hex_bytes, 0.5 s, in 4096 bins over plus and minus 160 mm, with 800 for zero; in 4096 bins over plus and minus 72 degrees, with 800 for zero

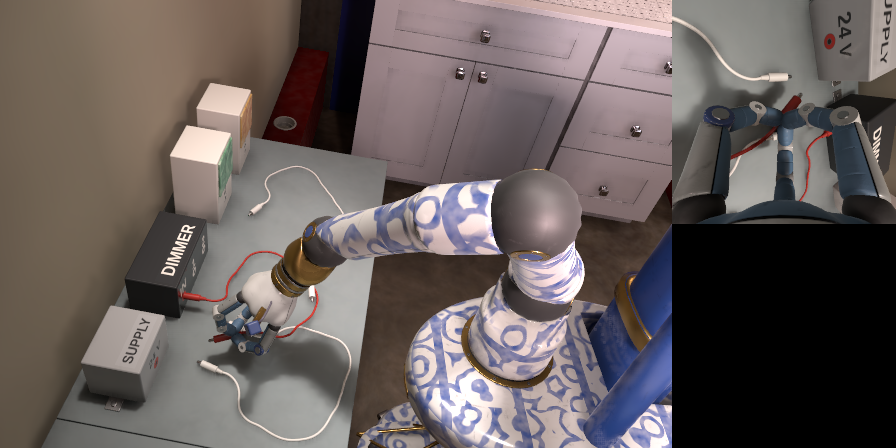R -78 851 595, -55 83 -10, -56 -28 78, 1, tips 0 -10 133, 5 3 130, -8 6 133. Base. Camera 904, 8 70 71, 99 -11 0

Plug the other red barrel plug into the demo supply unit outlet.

A4471EA4A64F82F9A5FFF80080080080080080080F7FE7F5800800800
